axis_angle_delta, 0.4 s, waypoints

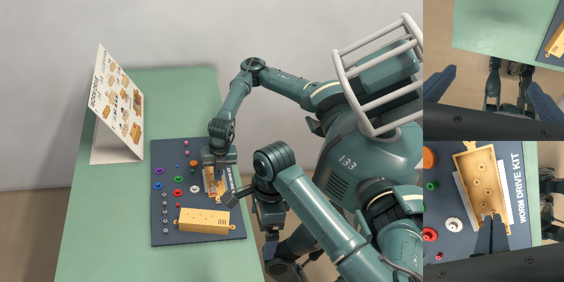R 392 -212 58, 0 0 -100, -100 0 0, 1. L 359 208 327, 0 0 -100, 0 -100 0, 110. Base. Camera 544 720 1047, -10 -74 -66, -99 11 2

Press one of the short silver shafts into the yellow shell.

right position: 0.0 0.1 -1.0; gripper: 0.0
left position: 0.0 0.0 0.0
base: 0.0 0.0 0.0
